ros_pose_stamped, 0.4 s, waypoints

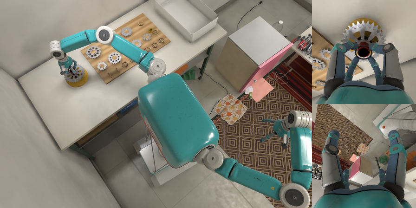R 375 -304 282, 0 0 -100, 0 100 0, 126, tips 0 -73 123, 72 0 123, 0 72 123, -72 0 123. L -368 638 118, -1 -1 -100, -95 -31 1, 38, tips 0 25 123, 27 0 123, 0 -26 123, -25 0 123. Base. Camera -237 -268 1332, 17 33 -93, 87 -49 -1
right_pose: {position: {x: 0.3752, y: -0.3044, z: 0.2825}, orientation: {x: -0.001, y: -1.000, z: -0.001, w: 0.000}}
right_gripper: {position: 0.1261}
right_thumb: {thumb_x: 0.0000, thumb_y: -0.0726, thumb_z: 0.1232}
right_index: {index_x: 0.0724, index_y: 0.0000, index_z: 0.1233}
right_middle: {middle_x: 0.0000, middle_y: 0.0724, middle_z: 0.1233}
right_ring: {ring_x: -0.0724, ring_y: 0.0000, ring_z: 0.1233}
left_pose: {position: {x: -0.3681, y: 0.6381, z: 0.1179}, orientation: {x: 0.808, y: -0.589, z: 0.000, w: 0.005}}
left_gripper: {position: 0.0379}
left_thumb: {thumb_x: 0.0000, thumb_y: 0.0252, thumb_z: 0.1227}
left_index: {index_x: 0.0265, index_y: 0.0000, index_z: 0.1226}
left_middle: {middle_x: 0.0000, middle_y: -0.0261, middle_z: 0.1232}
left_ring: {ring_x: -0.0251, ring_y: 0.0000, ring_z: 0.1227}
base: {forward: 0.0000, left: 0.0000, turn_left: 0.000}

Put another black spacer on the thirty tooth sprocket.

right_pose: {position: {x: 0.3753, y: -0.3044, z: 0.2824}, orientation: {x: -0.001, y: -1.000, z: -0.001, w: 0.000}}
right_ring: {ring_x: -0.0723, ring_y: 0.0000, ring_z: 0.1233}
left_pose: {position: {x: -0.3680, y: 0.6396, z: 0.1143}, orientation: {x: 0.806, y: -0.587, z: -0.008, w: -0.071}}
left_gripper: {position: 0.0229}
left_thumb: {thumb_x: 0.0000, thumb_y: 0.0234, thumb_z: 0.1221}
left_index: {index_x: 0.0244, index_y: 0.0000, index_z: 0.1219}
left_middle: {middle_x: 0.0000, middle_y: -0.0230, middle_z: 0.1222}
left_ring: {ring_x: -0.0231, ring_y: 0.0000, ring_z: 0.1220}
